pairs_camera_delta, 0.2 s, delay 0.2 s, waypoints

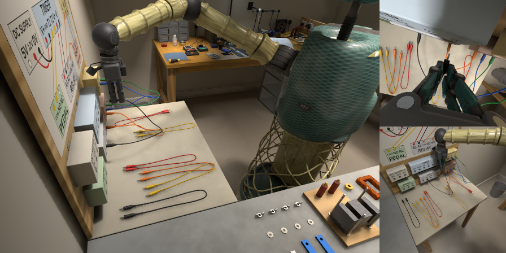R -285 -114 877, -3 79 61, -29 -59 76, 10. Base. Camera 676, 3 -80 -61

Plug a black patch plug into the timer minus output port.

position x=-2 y=+1 z=-2 grip=-10 | base forward=+0 left=+0 turn_left=+0.0
